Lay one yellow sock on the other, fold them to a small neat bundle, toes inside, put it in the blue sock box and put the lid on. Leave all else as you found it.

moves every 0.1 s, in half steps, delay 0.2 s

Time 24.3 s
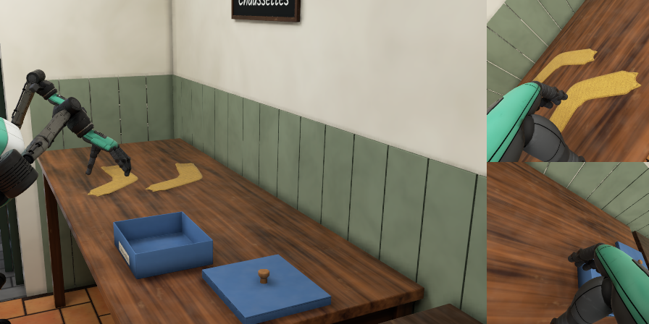C516 R399620660499600500600501507096t515488623i521606624m504606625r487607622l472604602e360597578 L336610768500600500400500493096t515512623i521394624m504394625r487393622l472396602e273635768

hold
R498494499 L498494499
R496480500e496488500 L496482500e497486501
R496466500501500498500e490472502 L494470499501500498500e491472500
R494454499e486460502 L492458498e496464503
R494448499499500497500e487458504 L494450499501500498500e503456504
R498450499e485454503 L498450499e498452504
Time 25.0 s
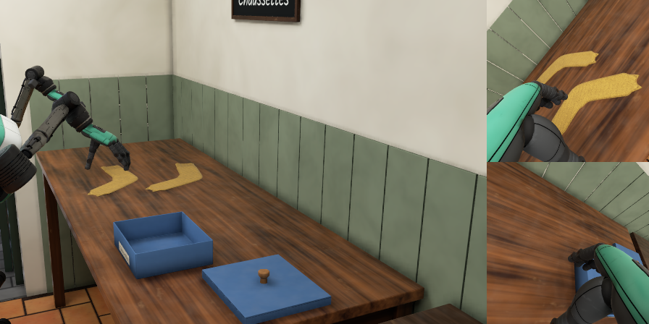C516 R399614660500600500600500506096t515488623i521606624m504606625r487607622l472604602e359594579 L335605768501600501400501493096t515512623i521394624m504394625r487393622l472396602e273631768

R500456500e484454501 L500456500e495454502
R500464500e487456500 L500462500e495460502
R500460500e484454501 L500458500e493456501
R500462500e484454501 L500458500e488456501
R500462500e486456501 L498462499e489456499
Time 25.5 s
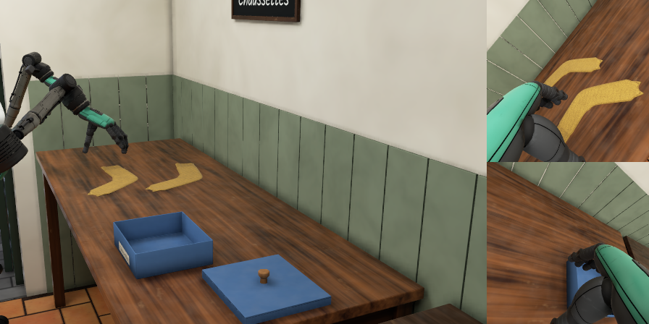C516 R398601660501600500600499507096t515488623i521606624m504606625r487607622l472604602e355582580 L335592768502600500400502493096t515512623i521394624m504394625r487393622l472396602e273619769

R500458500e485454503 L500456500e491454500
R500460500e486456501 L500458500e489454499
R501462498e486456501 L501460498e488454501
R503462499e486454501 L501460498e488454501
R502460501e485454503 L502460501e491452500
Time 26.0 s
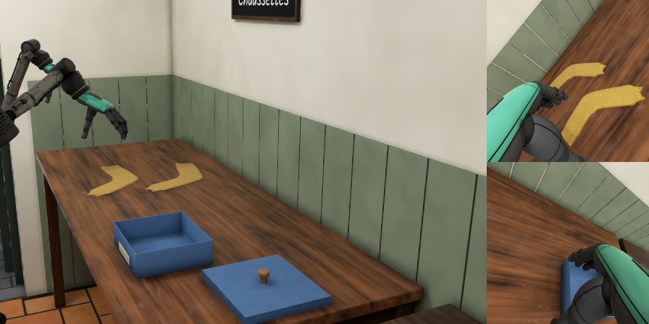C516 R398590660501600499600499507096t515488623i521606624m504606625r487607622l472604602e350569580 L335581768501600500400501494096t515512623i521394624m504394625r487393622l472396602e271606769

R502460501e485456503 L502460501502498501500e491452500
R503464499501500503500e486460504 L502462501e493456501
R503470499e489466503 L503466499e496462500
R503476499e492470502 L503472499500500500500e496468500
R503486499e494474499 L502482501e492476498
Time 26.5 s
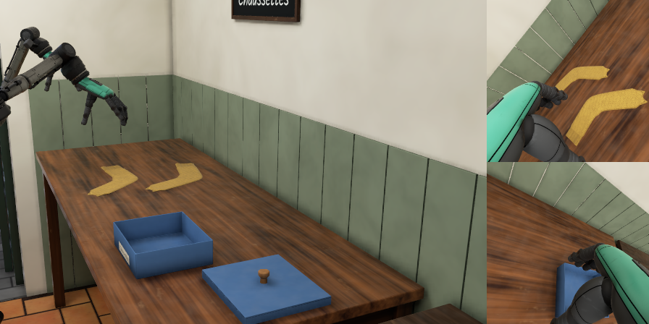C516 R399579660500600500600500507096t515488623i521606624m504606625r487607622l472604602e346555582 L335570768501600501400501493096t515512623i521394624m504394625r487393622l472396602e268592769

R502496501 L502494501499500502500e501490498
R502500501
hold
L502498501
hold
